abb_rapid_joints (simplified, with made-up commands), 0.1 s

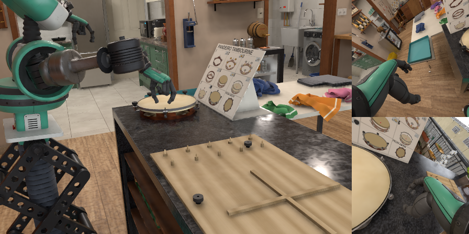R joints 110 52 -102 125 63 -98 109, 455 -184 104, 0 0 -100, 79 -61 0, 37, tips 15 21 124, 24 73 125, 6 73 125, -10 41 66, -21 40 59. L joints 133 99 -73 130 93 -108 43, 307 382 318, 3 -1 -100, -96 -28 -2, 75, tips 15 -2 124, 24 -92 125, 7 -92 125, -10 -40 66, -21 -39 60. Torso joints 277. Base. Camera -96 -1371 444, 43 85 -30, 88 -47 -6
T_ROB_R: MoveAbsJ [110.1,51.9,-101.7,125.1,62.7,-97.9,109.0], v10, fine, tool0;
T_ROB_R: g_MoveTo 36.7;
T_ROB_R: Set_thumb [15.2,21.2,123.9];
T_ROB_R: Set_index [24.2,72.9,125.1];
T_ROB_R: Set_middle [6.4,73.0,125.5];
T_ROB_R: Set_ring [-9.8,40.6,66.2];
T_ROB_R: Set_little [-21.5,39.6,59.2];
T_ROB_L: MoveAbsJ [132.6,98.5,-73.2,129.6,92.6,-107.8,43.4], v10, fine, tool0;
T_ROB_L: g_MoveTo 75.0;
T_ROB_L: Set_thumb [15.0,-1.7,124.0];
T_ROB_L: Set_index [23.9,-91.9,125.4];
T_ROB_L: Set_middle [6.6,-91.6,124.9];
T_ROB_L: Set_ring [-9.8,-40.0,66.3];
T_ROB_L: Set_little [-21.5,-39.0,59.8];
Set_torso [277.3];
Set_base [0.0,0.0,0.0];

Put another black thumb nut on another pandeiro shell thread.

T_ROB_R: MoveAbsJ [109.7,59.6,-102.8,122.2,60.4,-95.7,103.8], v400, fine, tool0;
T_ROB_R: g_MoveTo 37.0;
T_ROB_R: Set_thumb [15.3,21.0,123.9];
T_ROB_R: Set_index [24.2,73.4,125.1];
T_ROB_R: Set_middle [6.4,73.3,125.5];
T_ROB_R: Set_ring [-9.8,40.7,65.8];
T_ROB_R: Set_little [-21.3,39.5,58.9];
T_ROB_L: MoveAbsJ [132.3,99.0,-73.6,130.0,92.3,-107.3,43.4], v20, fine, tool0;
T_ROB_L: g_MoveTo 74.9;
T_ROB_L: Set_thumb [15.0,-1.8,124.1];
T_ROB_L: Set_index [23.8,-91.3,125.3];
T_ROB_L: Set_ring [-9.8,-40.0,66.4];
T_ROB_L: Set_little [-21.3,-39.1,59.9];
Set_torso [280.7];
Set_base [0.1,0.0,0.0];
